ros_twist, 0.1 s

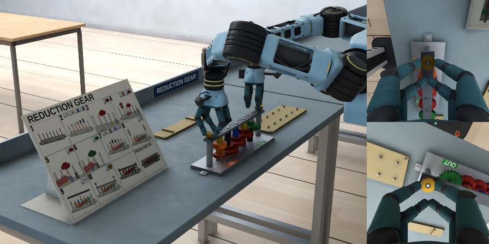R 492 -80 125, -1 1 -100, -35 94 1, 19, tips 18 -17 131, 19 18 131, -19 8 127, -19 -6 127. L 473 211 125, 0 0 -100, 100 0 0, 19, tips 19 18 131, 19 -18 131, -19 -7 127, -19 6 127. Base. Camera -384 1598 733, 54 -77 -34, -82 -57 0

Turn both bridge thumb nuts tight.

right_twist: {linear: {x: -0.004, y: -0.040, z: 0.000}, angular: {x: -0.04, y: 0.00, z: -2.19}}
right_gripper: {position: 0.004}
right_thumb: {thumb_x: 0.000, thumb_y: 0.000, thumb_z: 0.000}
right_index: {index_x: 0.000, index_y: 0.000, index_z: 0.000}
right_middle: {middle_x: 0.000, middle_y: 0.000, middle_z: 0.000}
right_ring: {ring_x: 0.000, ring_y: 0.000, ring_z: 0.000}
left_twist: {linear: {x: -0.035, y: 0.022, z: 0.000}, angular: {x: -0.01, y: 0.00, z: -2.15}}
left_gripper: {position: 0.004}
left_thumb: {thumb_x: 0.000, thumb_y: 0.000, thumb_z: 0.000}
left_index: {index_x: 0.000, index_y: 0.000, index_z: 0.000}
left_middle: {middle_x: 0.000, middle_y: 0.000, middle_z: 0.000}
left_ring: {ring_x: 0.000, ring_y: 0.000, ring_z: 0.000}
cmd_vel: {linear: {x: 0.000, y: 0.000}, angular: {z: 0.00}}
